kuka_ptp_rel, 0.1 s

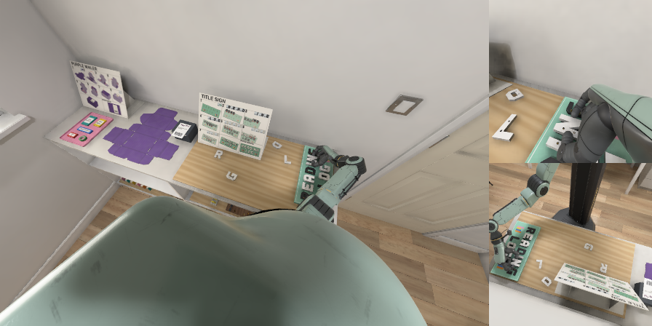R joints 9 36 51 45 -70 -31, 739 83 38, -20 47 -86, 92 40 1, 20, tips 23 29 129, 23 82 131, 8 54 77, -13 52 68. Torso joints 697. Base. Head 41 58. Camera 82 45 843, 40 34 -85, 65 -76 0

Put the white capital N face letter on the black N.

PTP_REL {A1 0.03, A2 0.00, A3 0.17, A4 -0.03, A5 -0.14, A6 0.10}
GRIP(4.9)
SET_thumb({thumb_x 0.7, thumb_y -3.0, thumb_z 1.0})
SET_index({index_x -1.0, index_y 3.1, index_z 1.8})
